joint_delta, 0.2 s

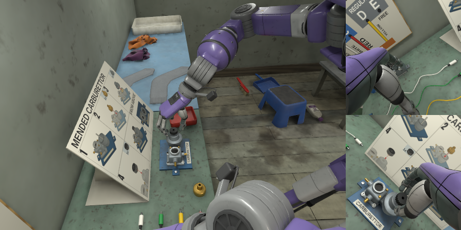R joints 95 59 -90 113 45 -53 53, 514 -184 100, -1 0 -100, 96 27 -1, 34, tips 15 22 124, 23 72 126, 6 71 126, -10 40 66. L joints 108 63 -86 114 55 -67 58, 537 237 200, 0 0 -100, -100 0 0, 96, tips 15 12 123, 21 -106 124, 4 -106 125, -13 -107 122. Torso joints 437. Camera 500 348 623, 2 -76 -65, -100 2 -6

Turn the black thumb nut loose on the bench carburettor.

R460437541523389279790500t500500500r500500499 L500500500499500500500500
